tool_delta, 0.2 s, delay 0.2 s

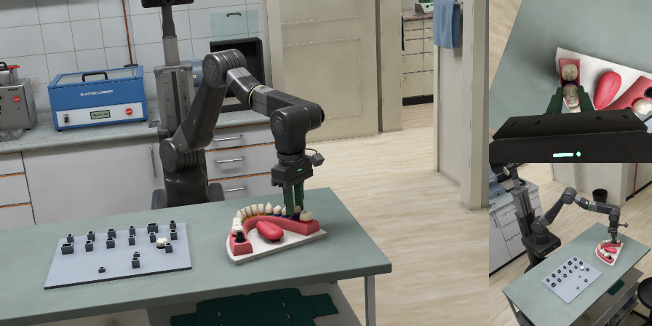R 75 617 1551, 0 100 0, -67 0 -74, 28. Base. Camera 1567, -3 30 95, 100 8 0

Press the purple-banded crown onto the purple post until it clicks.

R500500508500500500472 B500500500
